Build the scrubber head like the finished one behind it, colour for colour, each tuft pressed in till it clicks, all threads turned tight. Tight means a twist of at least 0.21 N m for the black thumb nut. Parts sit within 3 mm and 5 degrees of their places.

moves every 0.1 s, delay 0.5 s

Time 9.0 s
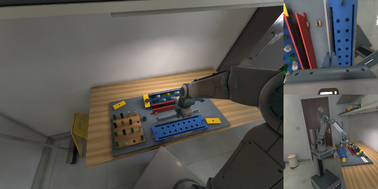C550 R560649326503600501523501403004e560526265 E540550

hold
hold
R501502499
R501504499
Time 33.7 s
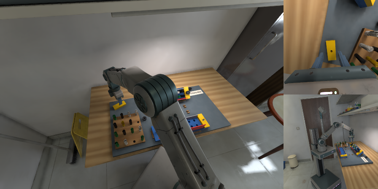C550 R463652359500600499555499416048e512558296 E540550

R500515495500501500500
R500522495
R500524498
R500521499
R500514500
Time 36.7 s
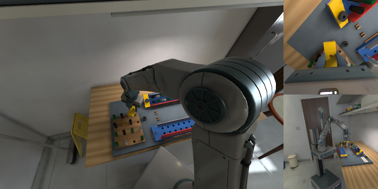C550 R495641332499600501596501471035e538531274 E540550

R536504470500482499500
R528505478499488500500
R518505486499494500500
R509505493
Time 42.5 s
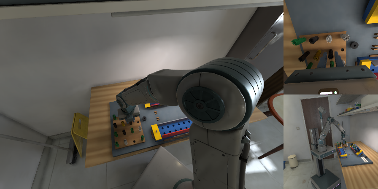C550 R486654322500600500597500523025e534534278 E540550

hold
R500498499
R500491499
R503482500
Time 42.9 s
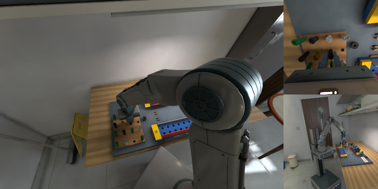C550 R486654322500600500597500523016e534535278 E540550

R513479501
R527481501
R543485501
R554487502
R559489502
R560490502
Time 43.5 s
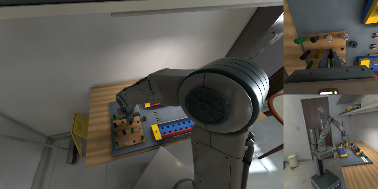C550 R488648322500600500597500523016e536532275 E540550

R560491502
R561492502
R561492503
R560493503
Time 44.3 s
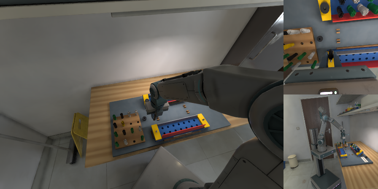C550 R531639323500600500597500523016e553524259 E540550

R560498502
R560500503
R555505503
R547510502
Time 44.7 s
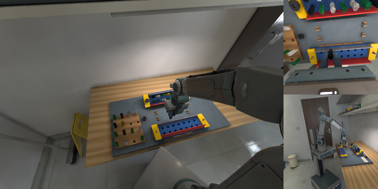C550 R556637325500600500597500523016e558523256 E540550

R531512501
R516512500
R505509500
R501506500
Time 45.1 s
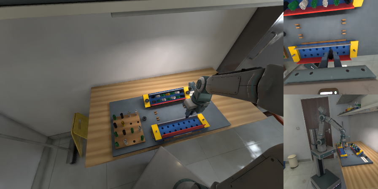C550 R577637326500600500597500523016e564524258 E540550

hold
hold
hold
R499507502
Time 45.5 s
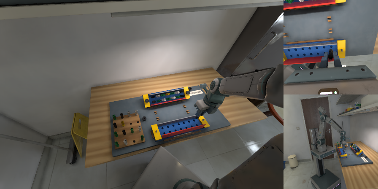C550 R588642326500600500597500523016e568526262 E540550

R499515503
R499518502
R500514501
R500512500
R500513500
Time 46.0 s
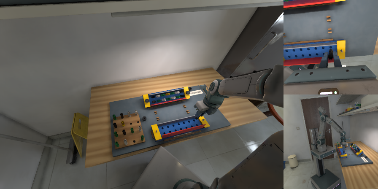C550 R588642326500600500597500523016e568526263 E540550

R500515500
R500515500
R500513500
R500512500
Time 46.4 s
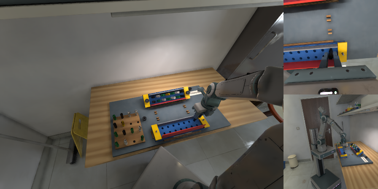C550 R588649327500600500597500523016e570528267 E540550

R500509500
R500506500
hold
hold
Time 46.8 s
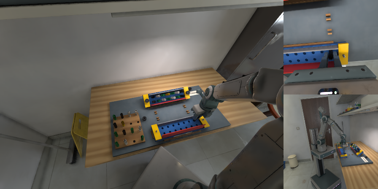C550 R588652327500600501597500523016e571529270 E540550

hold
R500503500
R500502500
R500501500
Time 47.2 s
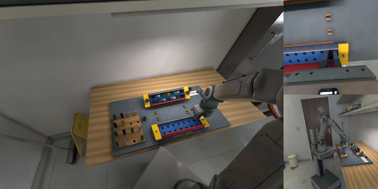C550 R588652327500600501597500523016e571529269 E540550

hold
hold
R500501500500500500510
R500501500500500500509
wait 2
R500494500
R500485500
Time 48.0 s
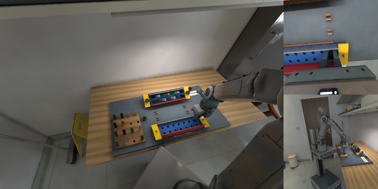C550 R588652327500600500597500523024e571529268 E540550

R497478499
R492476498
R480481496
R463488493
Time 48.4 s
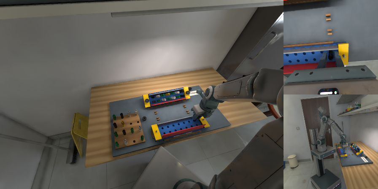C550 R588652327500600500597500523025e570529268 E540550

R449495490
R442499489
R440500489
R440501489
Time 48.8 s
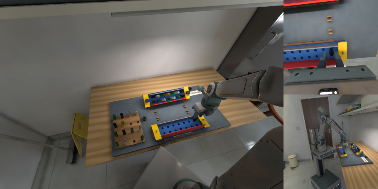C550 R586644326500600500597500523025e567526262 E540550

R440502488
R440502488
R440502488
R440503488
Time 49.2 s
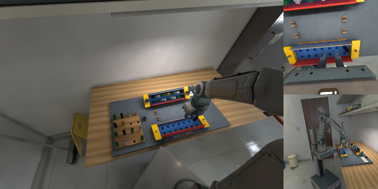C550 R566642323501600500597499523025e560523256 E540550

R441503489
R441503489
R440503489
R440503489
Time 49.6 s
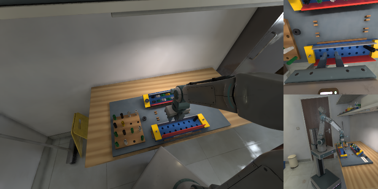C550 R541642318501600500597499523025e554523255 E540550

R440502489500501500500
R441502489
R443503489e475508513
R448503490500500501500
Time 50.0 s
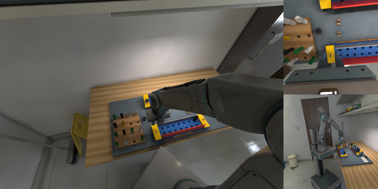C550 R518643313501600500597499523025e548524258 E540550

R458502492
R472501494
R485500497
R494500499
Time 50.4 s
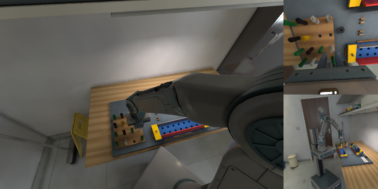C550 R494644309501600500597499523025e540527264 E540550

hold
hold
hold
R500509500
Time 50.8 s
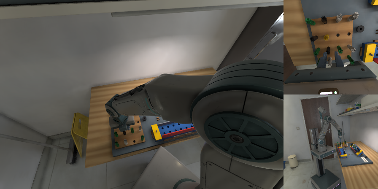C550 R479645305500600500597500523025e534529267 E540550

R501518500
R501522500
R501518500
R500511499
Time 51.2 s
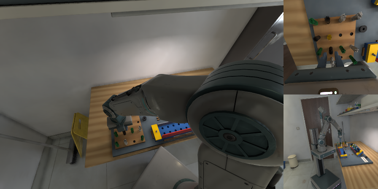C550 R478645305500600500597500523025e533529267 E540550

R500506500
hold
hold
R500499500500500500475
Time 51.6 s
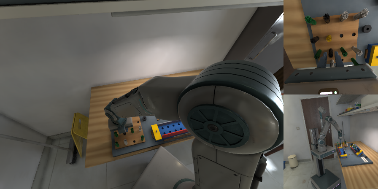C550 R478653305500600500597500523025e531532271 E540550

hold
hold
hold
R500499500
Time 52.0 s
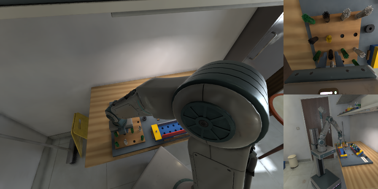C550 R478654305500600500597500523025e530532272 E540550

R501491500
R502480500
R507464500
R514454501
R526453502
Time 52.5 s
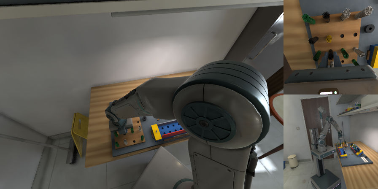C550 R478654305500600500597500523016e530532272 E540550

R537460504
R547472505
R553481506
R556489506
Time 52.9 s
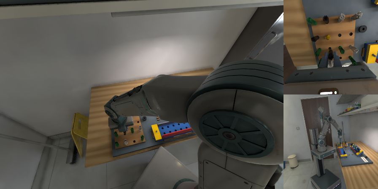C550 R481641306500600500597500523016e536528264 E540550

R557494507
R557499507
R557503506
R557506506
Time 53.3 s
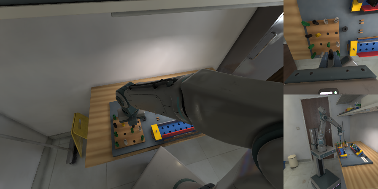C550 R501628308500600500597500523016e546522251 E540550

R557507507500500500500
R557508507
R556509507
R556510507
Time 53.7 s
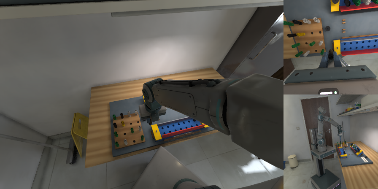C550 R523628311500600500597500523016e551521243 E540550

R556510507
R557510506
R556510506
R556510506
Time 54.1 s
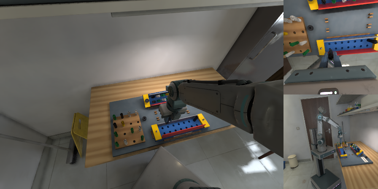C550 R543631313499600500597501523016e553521242 E540550

R555510507
R550510506
R542510505
R527510504
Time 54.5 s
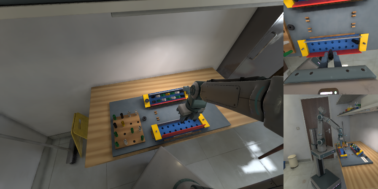C550 R566635316499600500597501523016e557521247 E540550

R514509502
R505507500
hold
R500501500
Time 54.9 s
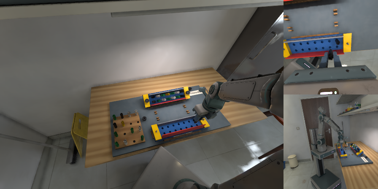C550 R587640318500600500597500523016e563523255 E540550

hold
hold
R500508501
R501515501
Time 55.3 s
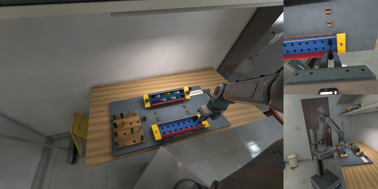C550 R590642319500600500597500523016e564524258 E540550

R501518501
R501514500
R500512499
R500513500
R500515500
